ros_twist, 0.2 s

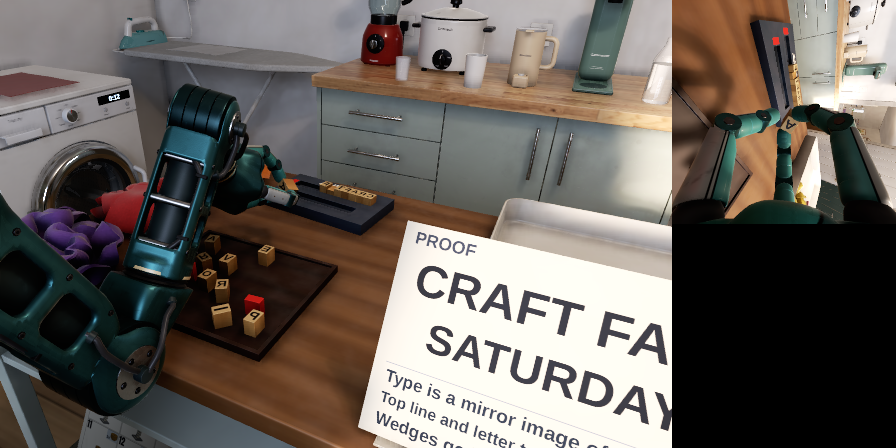R 579 35 95, 87 -8 -49, 31 -67 67, 20, tips 0 -15 151, 17 10 152, -18 10 152. Base. Camera 1 -355 406, 79 39 -47, 45 -89 2

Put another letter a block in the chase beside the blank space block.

twist: {linear: {x: 0.011, y: -0.038, z: 0.008}, angular: {x: -1.53, y: -0.47, z: 1.05}}
gripper: {position: 0.005}
thumb: {thumb_x: 0.000, thumb_y: 0.000, thumb_z: 0.000}
index: {index_x: 0.000, index_y: 0.000, index_z: 0.000}
middle: {middle_x: 0.000, middle_y: 0.000, middle_z: 0.000}
cmd_vel: {linear: {x: 0.000, y: 0.000}, angular: {z: 0.00}}
